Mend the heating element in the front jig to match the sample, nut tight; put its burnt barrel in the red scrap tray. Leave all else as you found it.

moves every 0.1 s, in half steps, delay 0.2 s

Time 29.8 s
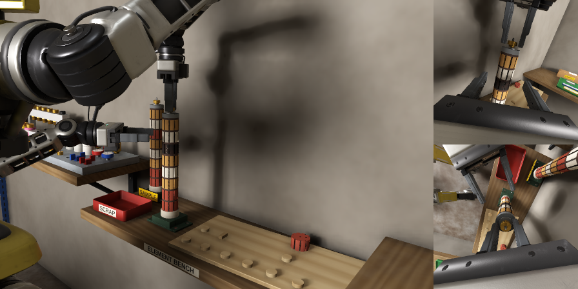C512 R471530489500600500532500595030e497458424 L458547488600500505505500400076e344571453

hold
R500500500500504500500
hold
R500500500500472500500
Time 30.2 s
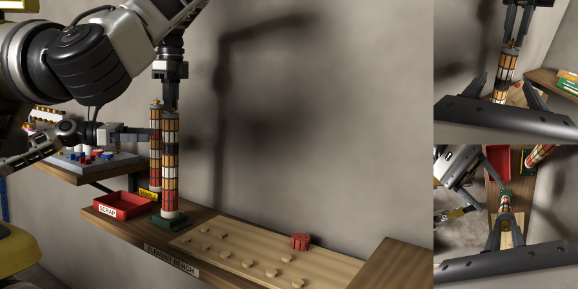C512 R471530489500600500542500591021e496457424 L458547488600500506506500400076e344571453

R500500500500424500500
R500500500500390500500
R500500500500380500500
R500500500500378500500e516522503
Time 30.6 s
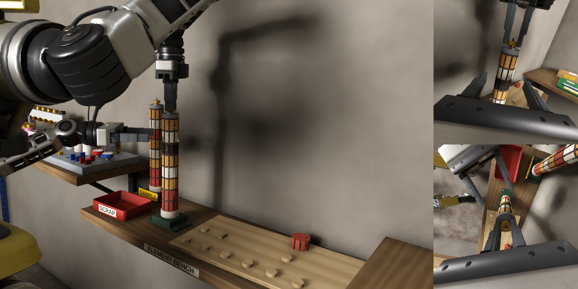C512 R471530489500600500496500600021e499460425 L458547488600500506506500400076e344571453

R500500500500378500500
R500500500500378500500
R500500500500378500500
R500500500500378500500
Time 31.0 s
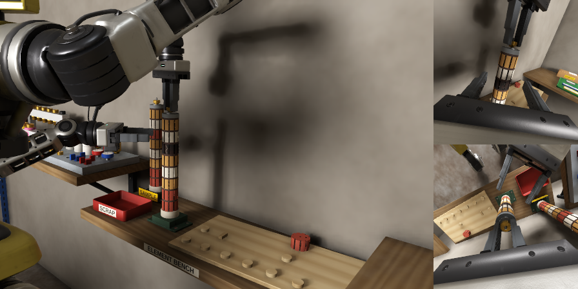C512 R471530489500600500420500560021e503465425 L458547488600500506506500400076e344571453

R500500500500378500500e510520504
R500500500500378500500
R500500500500378500500
R500500500500378500500
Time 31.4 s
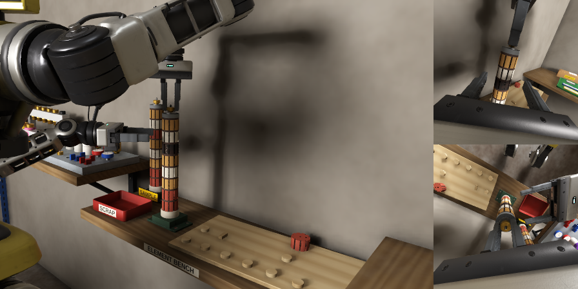C512 R471530489500600500407500464021e506470426 L458547488600500506506500400076e344571453

R500500500500378500500
R500500500500378500500e504514506
R500500500500378500500
R498500500500378500500
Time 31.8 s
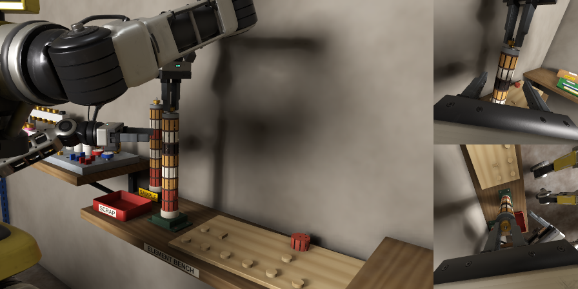C512 R471530489500600500459500409021e508475427 L458547488600500506506500400076e344571453

R500500500500376500500
R500500500500376500500
R500500500500378500500e502510504
R500500500500378500500
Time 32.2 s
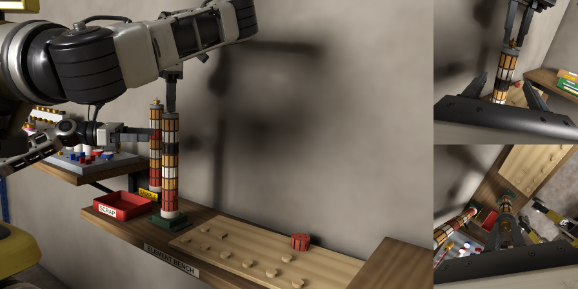C512 R471530489500600500556500417021e509479428 L458547488600500506506500400076e344571453

R498500500500378500500
R500500500500392500500
R500500500500416500500
R500498500500448500500
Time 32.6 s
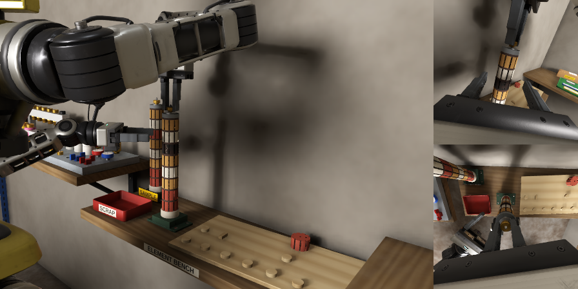C512 R471530489500600500597500477021e509481428 L458547488600500505505500400076e344571453

R500496500500476500500
R500496500
hold
R500498500
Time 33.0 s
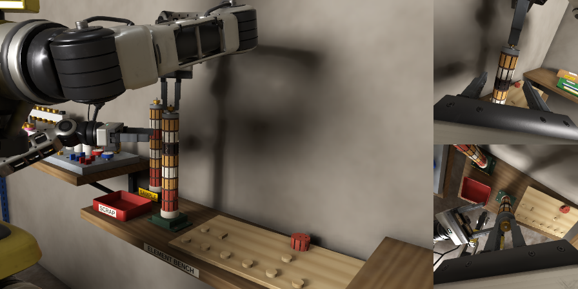C512 R471529489500600500600500502021e509482429 L458547488600500506506500400076e344571453

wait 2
R500490500
R500478500
R506464496500504500500
R518458491500506500500 L502500500
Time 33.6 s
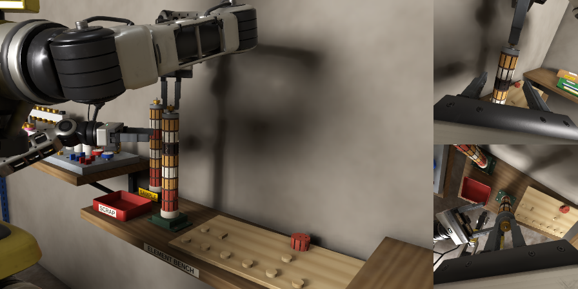C512 R471528489500600500600500501021e509481429 L458547488600500506506500400076e344571453

R543470480500512498500 L512500501
R565488469500520500500e534492456 L524500501
R584504462500526500500 L536502502
R594510458500528500500 L544502502
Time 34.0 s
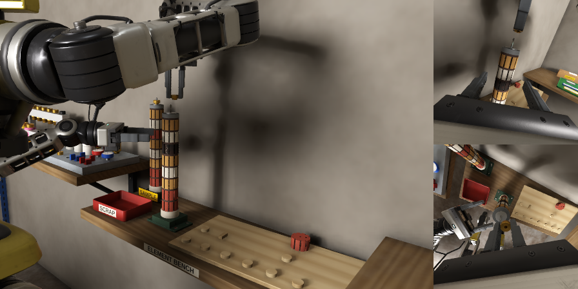C512 R480521486500600500600500492021e513478423 L461547489600500505505500400076e346571453

R596514456498528500500 L546502502
R594514456498528500500 L544500504
R592518456500530500500 L536500502
R588524460500530500500 L526500501
